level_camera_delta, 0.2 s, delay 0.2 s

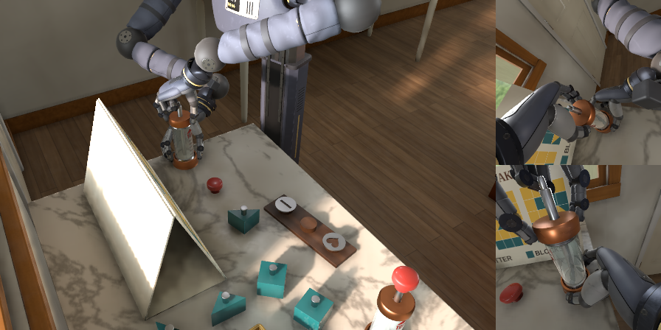R -169 768 933, 10 67 -74, -98 -5 -18, 59, tips 15 10 124, 24 84 125, 6 84 125, -10 43 56, -22 42 51. L -169 639 929, 0 100 -1, 94 0 -34, 52, tips 16 -13 124, 24 -81 125, 6 -79 125, -10 -43 56, -22 -42 51. Base. Camera 787, 0 65 76, 100 0 0

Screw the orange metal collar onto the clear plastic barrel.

R500500500500500500485t502529495i499483498m500486498r500500500l500500500 L499501502501573500485t502481497i500508499m500508498r500500500l500500500 B500500500
